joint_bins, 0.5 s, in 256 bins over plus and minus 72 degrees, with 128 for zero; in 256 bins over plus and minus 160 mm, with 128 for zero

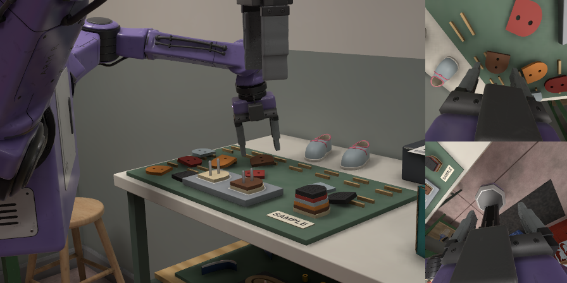R joints 153 42 62 106 96 120 -165, 392 -159 1178, 0 0 -100, 0 -100 0, 94. L joints 126 72 46 97 -61 -89 -49, 517 449 910, 13 8 -99, -99 11 -12, 68. Torso joints 707. Camera 219 -910 1274, 13 96 -24, 99 -15 -4

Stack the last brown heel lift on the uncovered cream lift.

128 128 128 128 128 128 128 255 124 126 127 126 126 134 126 116 128
